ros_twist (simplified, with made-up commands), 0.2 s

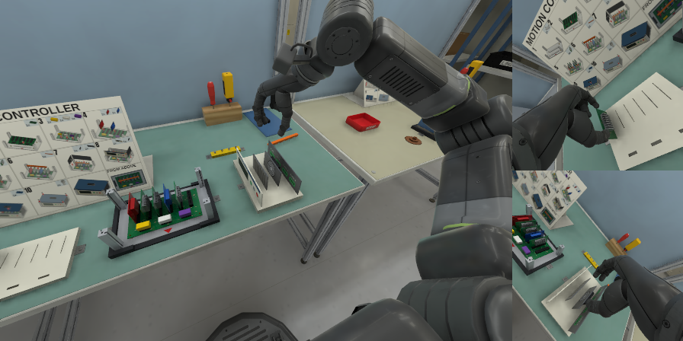R 441 -218 271, 0 0 -100, 94 34 0, 46, tips 15 16 124, 24 77 125, 6 78 125, -10 40 66, -21 40 60. L 478 475 89, 0 14 -99, -100 0 0, 32, tips 15 -14 124, 15 -79 126, 7 -43 74, -10 -41 66, -21 -39 60. Base. Camera 98 -31 503, 65 -29 -70, -38 -92 2

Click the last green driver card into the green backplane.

right_twist: {linear: {x: 0.000, y: 0.000, z: 0.000}, angular: {x: -0.01, y: 0.00, z: 0.00}}
right_gripper: {position: 0.046}
right_thumb: {thumb_x: 0.000, thumb_y: 0.000, thumb_z: 0.000}
right_index: {index_x: 0.000, index_y: 0.000, index_z: 0.000}
right_middle: {middle_x: 0.000, middle_y: 0.000, middle_z: 0.000}
right_ring: {ring_x: 0.000, ring_y: 0.000, ring_z: 0.000}
right_little: {little_x: 0.000, little_y: 0.000, little_z: 0.000}
left_twist: {linear: {x: -0.004, y: 0.039, z: -0.044}, angular: {x: 0.03, y: -0.01, z: 0.04}}
left_gripper: {position: 0.031}
left_thumb: {thumb_x: 0.000, thumb_y: 0.000, thumb_z: 0.000}
left_index: {index_x: 0.000, index_y: 0.000, index_z: 0.000}
left_middle: {middle_x: 0.000, middle_y: 0.000, middle_z: 0.000}
left_ring: {ring_x: 0.000, ring_y: 0.000, ring_z: 0.000}
left_little: {little_x: 0.000, little_y: 0.000, little_z: 0.000}
cmd_vel: {linear: {x: 0.000, y: 0.000}, angular: {z: 0.00}}
